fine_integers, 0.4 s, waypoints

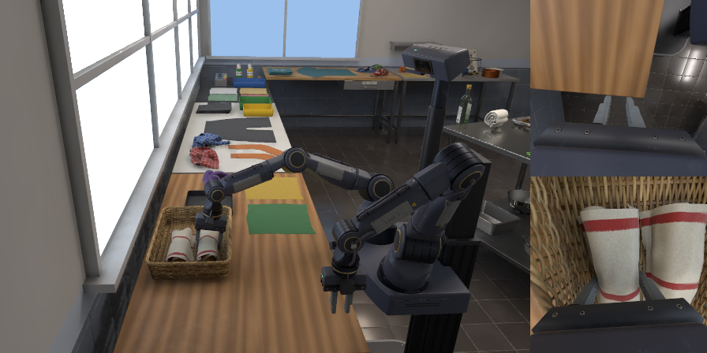R 702 -131 27, 14 0 -99, 99 0 14, 69. L 324 359 123, 0 0 -100, -100 0 0, 26. Base. Camera 613 1289 905, -8 -92 -39, -100 7 2
70186,-13087,2721,21494,21529,1495,6871,32351,35892,12256,22196,-22174,7,2645,0,0,0

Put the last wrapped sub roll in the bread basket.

70204,-13072,2765,21460,21549,1532,8366,32356,35895,12254,22192,-22173,11,2645,0,-4,-1
